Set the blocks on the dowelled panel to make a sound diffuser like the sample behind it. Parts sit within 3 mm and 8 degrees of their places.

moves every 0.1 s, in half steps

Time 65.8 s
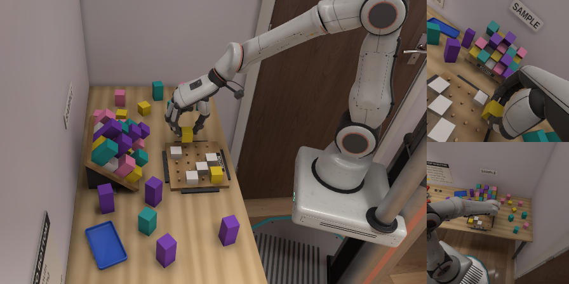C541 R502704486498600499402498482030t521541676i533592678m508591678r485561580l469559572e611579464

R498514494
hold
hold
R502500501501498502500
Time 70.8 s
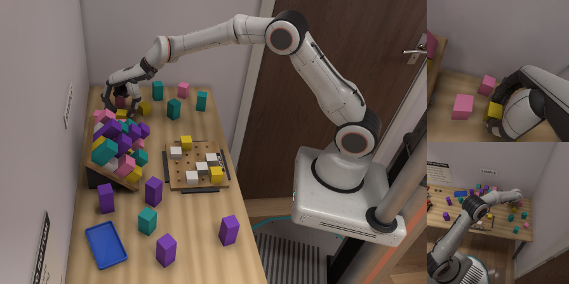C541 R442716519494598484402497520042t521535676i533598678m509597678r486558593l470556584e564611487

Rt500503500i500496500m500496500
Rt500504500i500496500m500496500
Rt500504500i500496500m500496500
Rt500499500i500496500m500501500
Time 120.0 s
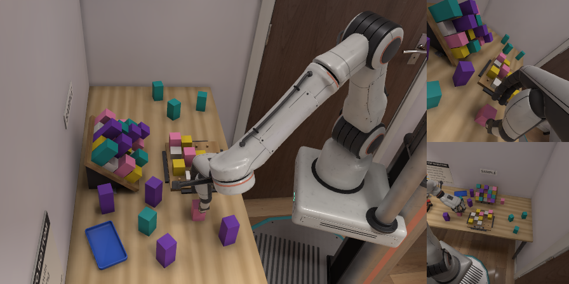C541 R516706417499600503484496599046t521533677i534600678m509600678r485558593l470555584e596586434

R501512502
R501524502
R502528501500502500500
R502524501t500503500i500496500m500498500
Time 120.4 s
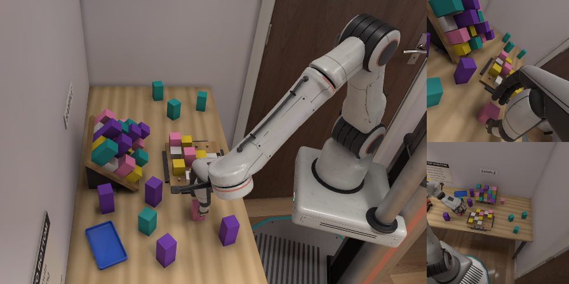C541 R515710417499600504485496599046t521533677i534600678m509600678r485558593l470555584e593587433

R501516502t500505500i500494500m500496500
R501508502t500505500i500494500m500496500
Rt500504500i500494500m500496500
Rt500504500i500494500m500496500
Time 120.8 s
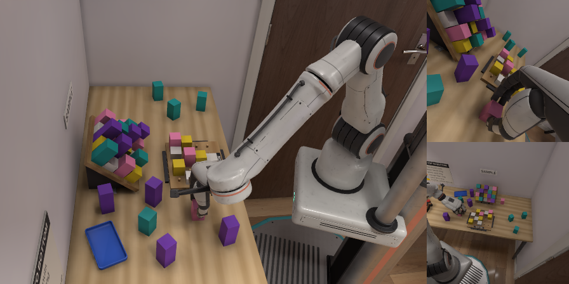C541 R515713417499600504485496599035t521538677i534593679m509595678r485558593l470555584e592588432

Rt500499500i500499499m500496500
Rm500496500
Rt501508498i499494498m500498499
Rt502522495i498488498m500494498r500500497l500501497
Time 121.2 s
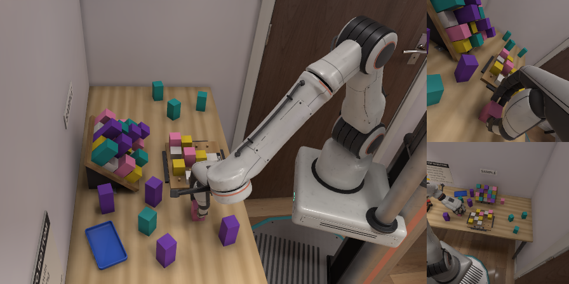C541 R515713417499600504485496599033t521537677i534591678m509592678r485558593l470555584e592588432

Rt503533490i497483496m500489495r500500496l501501496
R502496501t503535489i497482495m499486495r500500496
R503490503i497481494m499486494r500500496l501501496
R502472508r500501496
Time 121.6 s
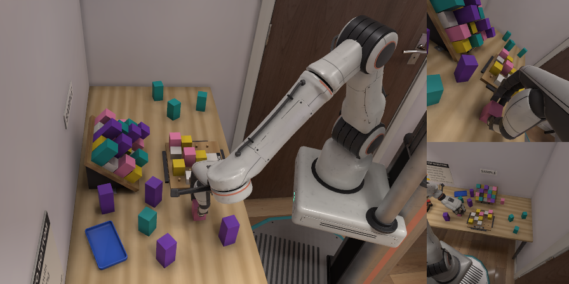C541 R516712417499600504485496599030t520540676i534590678m509592677r486558589l470557580e593588432

R503454518r500501496l501501497
R506446546t505534489r500501496l500501497
R507446577500502500500
R509452597r500501496l500501497
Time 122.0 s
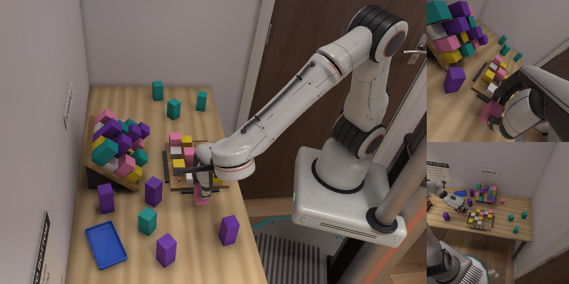C541 R516702427499600503485497599030t520540676i534590678m509592677r486559584l469558575e600583440

R510462601500502500500
R510474595r500501497l500501498
R509484582
R506502556r499502498
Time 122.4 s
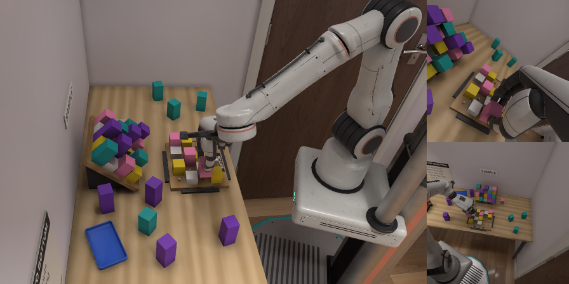C541 R518695446499600502486498599030t520540677i534590678m509592677r486560580l469559573e609579449

R504514530
R501512510
R501504504
hold
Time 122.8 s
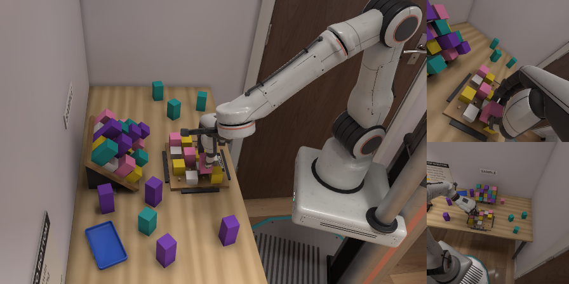C541 R518698450499600503486497599030t520540677i534590678m509592677r485561580l469559573e609579450

hold
R502502499501502504500
R503506497502502508500
R503508497
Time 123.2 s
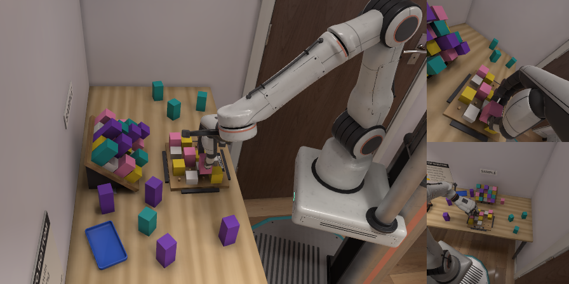C541 R518699450496600504487496599030t520540677i534590678m509592677r485561580l469559573e609579450

R504510499
R502520501
R505528503
R503532503
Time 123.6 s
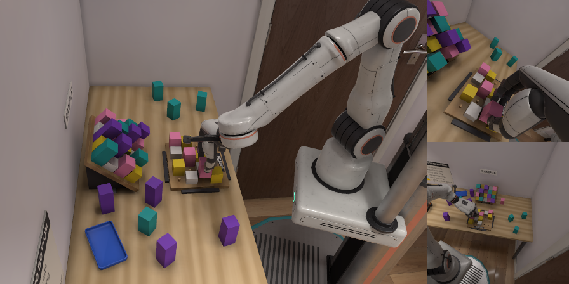C541 R519703450496600504487495599030t520540677i534590678m509592677r485561580l469559573e607580449

R501530504t504526492i498485495m500490496
R499526504t501509498i499495499m500496499
R501520502t500499500i500501500m500501500
R502512501t500499500
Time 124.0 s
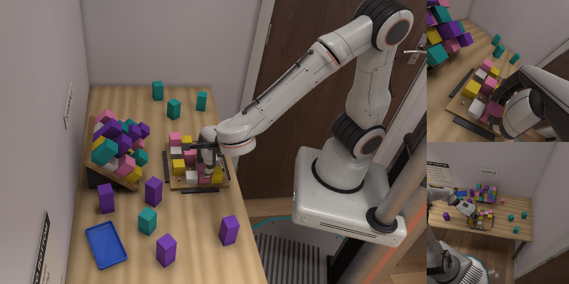C541 R519709450496600504487496599032t520538677i534591679m509592678r485561580l469559573e604581447

Ri500501500m500501500
hold
R501498502
Rt500498500i500503500m500503500
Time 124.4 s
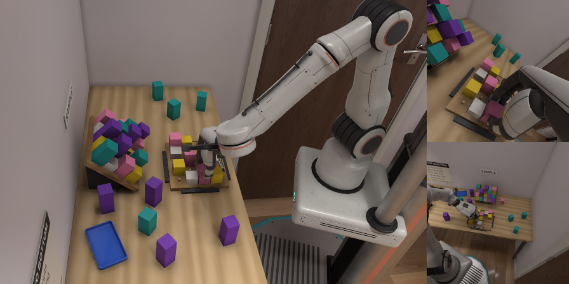C541 R519709450496600504487496599035t520537677i534592679m509594678r485561580l469559573e603581447

Rt500496500i500507500m500506500r500498505l501498503
Rm500504500l500498504
Rt501499500i500503499m500501500r501496506l501497508
R502494501t501499500i500501499m500501500r500499507l501499505
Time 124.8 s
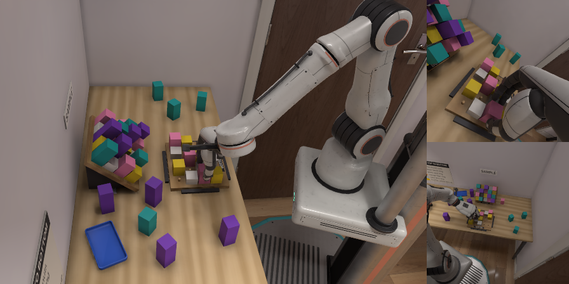C541 R519709450496600504487495599043t521534677i534598678m509598678r486557586l469556579e603581447

R502474501i500502500m500502500r500499506l501500504
R499454502r500501505l501500502
R489446513501492502500i500501500r500500503l500500502
R481450530500482500500r500500503l500500502
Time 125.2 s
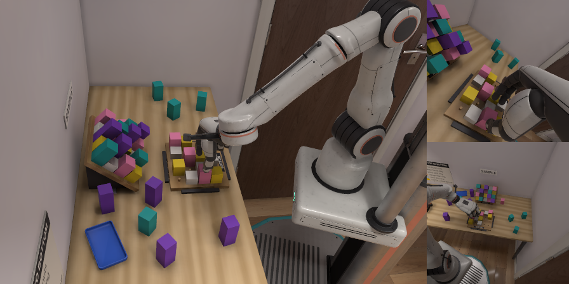C541 R517700452495600504483495598046t521533677i534600678m509600678r486557592l469556583e608580449

R468460545499474498500
R458472552499466498500l501499501
R454482553500464500500l501499501
R454486555501462502500
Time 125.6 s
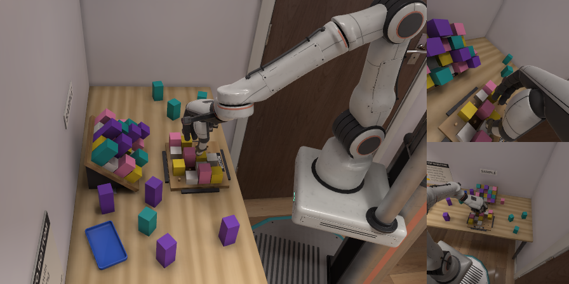C541 R508695463497600502458497591046t521533677i534600678m509600678r486557594l470555584e614578454

R452488554501462502500
R451488550502464501500
R448488547502464501500
R448490547501462502500
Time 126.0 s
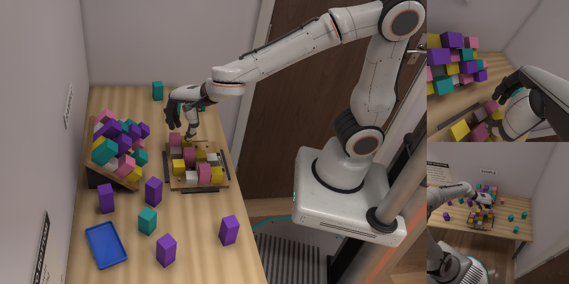C541 R496692474497600501434497575046t521533677i534600678m509600678r486557594l470555584e614578456

R447490545501462502500
R447490543501464502500
R444490539501464502500
R444488537501464502500
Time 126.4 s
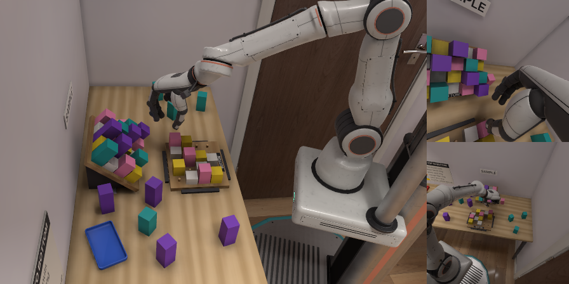C541 R484690483498600501416498553046t521533677i534600678m509600678r486557594l470555584e609579458

R447490534501466502500
R452490531499470502500
R454490529499472502500
R453490527501472502500
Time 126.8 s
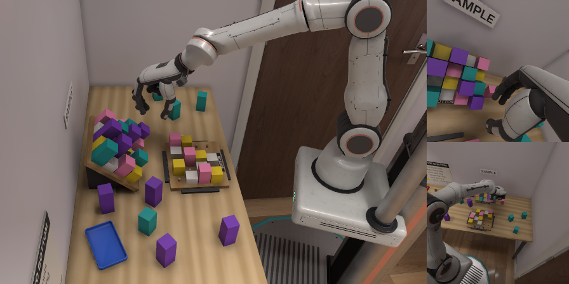C541 R473688489498600500405498533046t521533677i534600678m509600678r486557594l470555584e600581462

R453492525501472502500
R448492524499470502500
R444492525499466502500
R439494526499464502500
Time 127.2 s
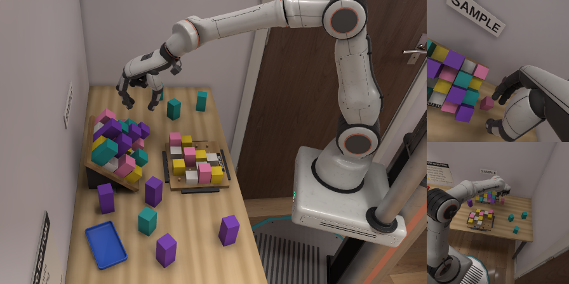C541 R461687495498600501400498508046t521533677i534600678m509600678r486557594l470555584e590586468

R436498523499464502500
R437510520499466502500
R442526517499470502500
R457552511497478503500
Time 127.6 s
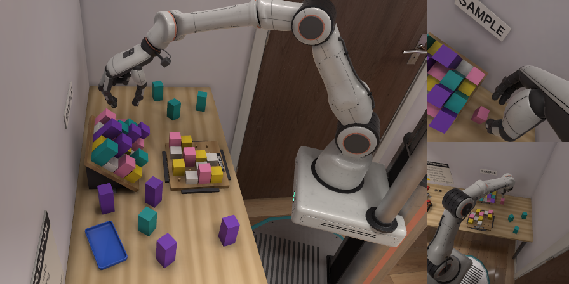C541 R448690500498600500401498484046t521533677i534600678m509600678r486557594l470555584e576595475

R475574507497486503500
R490576503
R498560499499498502500
R501534496
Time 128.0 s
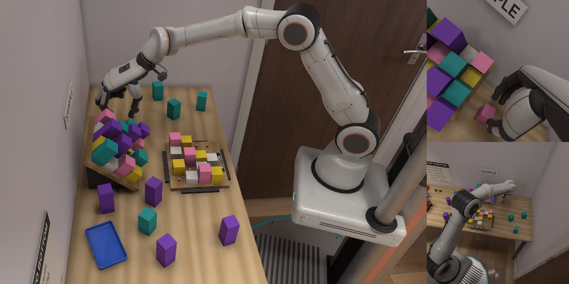C541 R446705500498600499402497479046t521533677i534600678m509600678r486557594l470555584e569602479

R503516497
hold
R502498499
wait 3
R501498498
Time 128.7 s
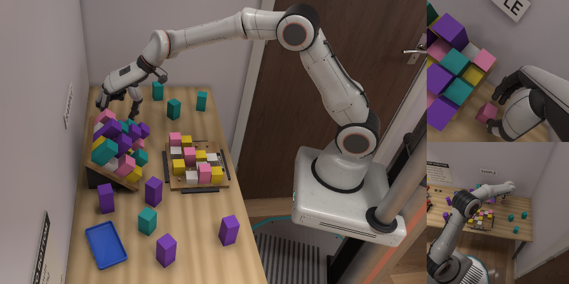C541 R446706500497600499402497479046t521533677i534600678m509600678r486557594l470555584e568603479

hold
hold
R502498499
R499508498
R497518497500502500500
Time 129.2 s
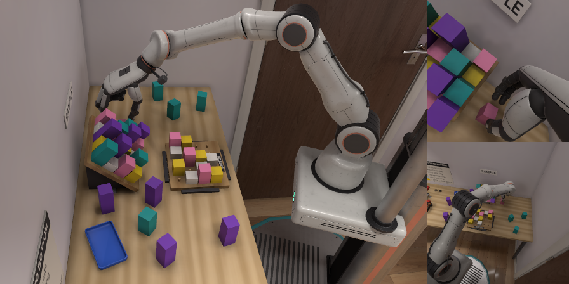C541 R445706500497600499402497479046t521533677i534600678m509600678r486557594l470555584e568603479

R497522497
R499520498t500503500i500498500m500497500
R502512499501500502500t500505500i500495500m500495500
R502506499t500505500m500495500
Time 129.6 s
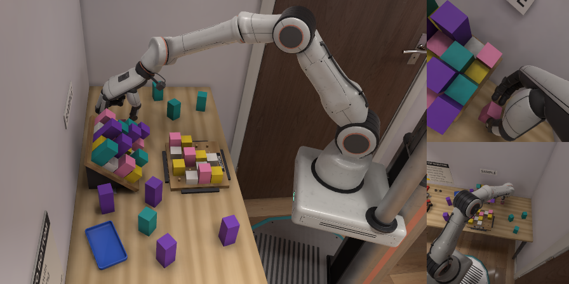C541 R445711499497600499402497480041t521536677i534598678m509597678r486557594l470555584e566605479

Rt500505500i500495500m500495500
Rt500504500i500495500m500495500
Rt500499500i500495500m500495500
Rt500506498i500498499m500498499
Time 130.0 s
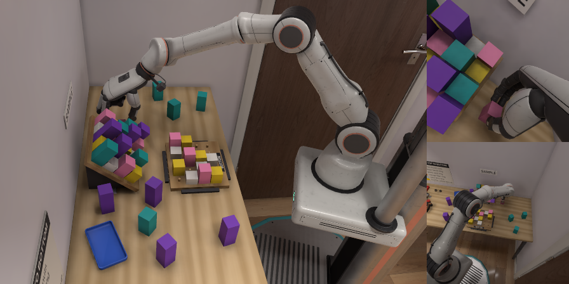C541 R445711499497600499402497480034t521538677i534592678m509592678r486557594l470555584e566605479

Rt502520495i499494498m500494497r500500496l500501497
Rt503533490i498489496m499489495l501501496
Rt503533489i498485496m499485494r500500496
R502496499t503532489i498484495m499484494r500500496l501501497
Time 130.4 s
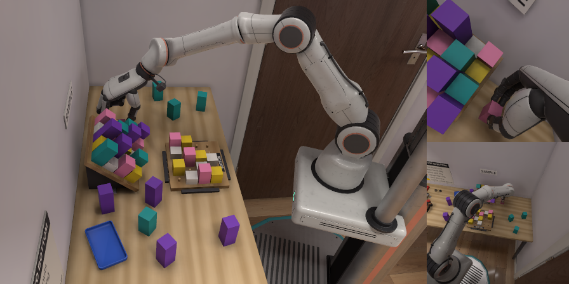C541 R445711499497600499402497480030t522542676i534593678m509593678r486557590l470556581e566605479

R502490501r500500496l501501497
R507474502r500501496l501501497
R518462506r500501496l500501497
R543458514
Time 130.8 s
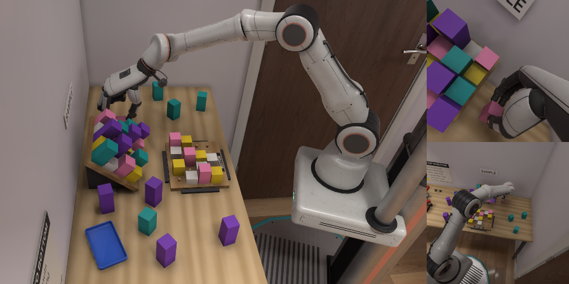C541 R446707500496600499402496480030t522542676i534593678m509593678r486558585l470558577e569602479

R568462524r499501496l500501497
R587468525
R596476521r500501497l500501497
R601482513499502498500
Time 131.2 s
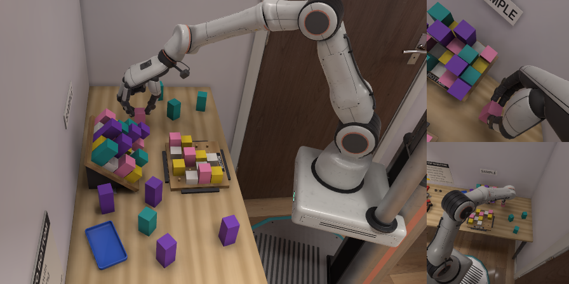C541 R463700504495600500402495480030t522542676i534593678m509593678r486558581l469559573e582592478

R601486507r500502498
R604486496499500496500
R602486486
R601486476499500496500
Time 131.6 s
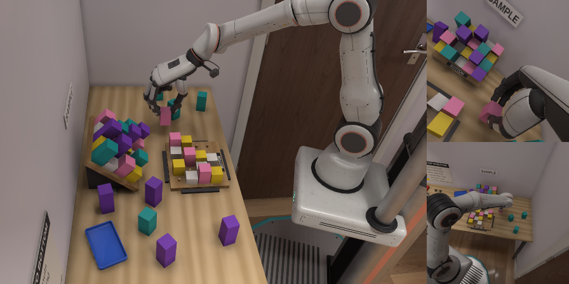C541 R485697504495600500402495481030t522542676i534593678m509593678r486560580l469559572e598583472

R597486467
R594486457499500496500
R590486448
R585488439499500496500
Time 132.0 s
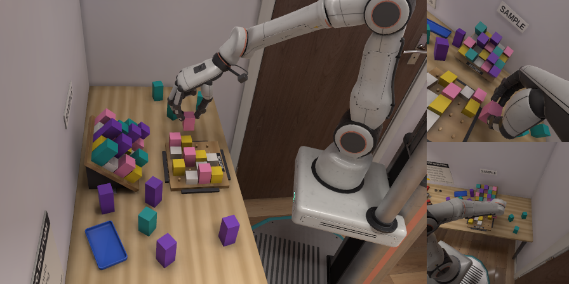C541 R505694495495600500402495482030t522542676i534593678m509593678r486560580l469559572e616578463

R578492434
R568498437
R554504445
R536514462
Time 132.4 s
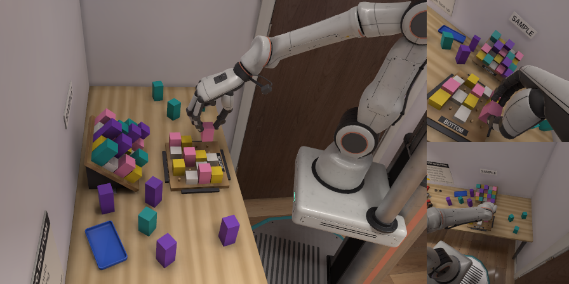C541 R520694482496600500402496483030t522542676i534593678m509593678r486560580l469559572e633578453

R518520481
R506514492
R501504498
hold
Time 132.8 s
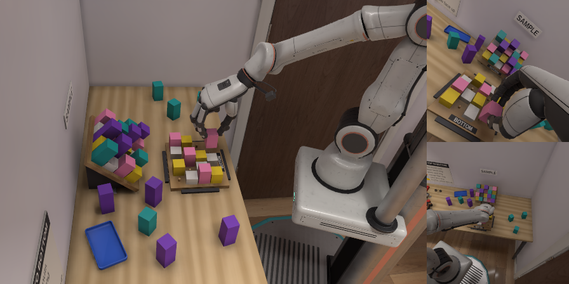C541 R522696479497600499402497482030t522542676i534593678m509593678r486560580l469559572e634578453

hold
hold
hold
R500500500
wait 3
R501502504499500502500
